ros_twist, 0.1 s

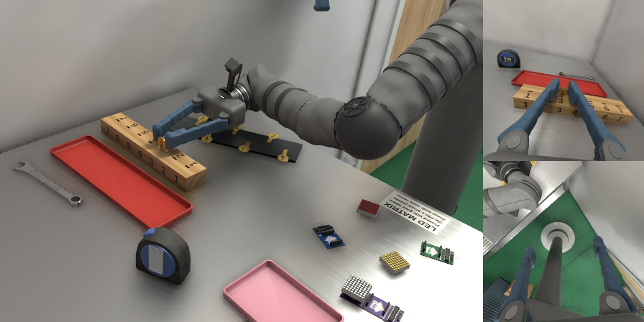R 400 115 250, 0 0 -100, 62 -79 0, 124. L 550 500 60, 42 90 -10, 91 -42 3, 19. Camera 215 1196 517, 22 -81 -55, -94 -32 9

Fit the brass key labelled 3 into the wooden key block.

right_twist: {linear: {x: 0.000, y: 0.000, z: 0.000}, angular: {x: 0.00, y: 0.00, z: 0.00}}
right_gripper: {position: 0.124}
left_twist: {linear: {x: 0.001, y: 0.000, z: 0.018}, angular: {x: 0.00, y: 0.00, z: 0.00}}
left_gripper: {position: 0.013}
